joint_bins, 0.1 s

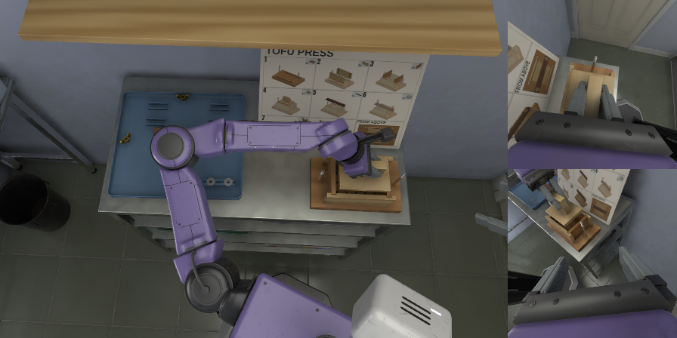R joints 137 74 55 105 121 74 -73, 506 -238 208, 22 73 -64, 96 -29 0, 94. L joints 108 48 84 114 88 61 -17, 494 28 154, 26 -58 -77, -92 -40 0, 26. Torso joints 668. Base. Camera 64 145 1048, 31 16 -94, 44 -90 -1

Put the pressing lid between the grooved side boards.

128 128 128 128 128 128 128 255 127 128 127 129 126 126 129 0 128 128 128 128
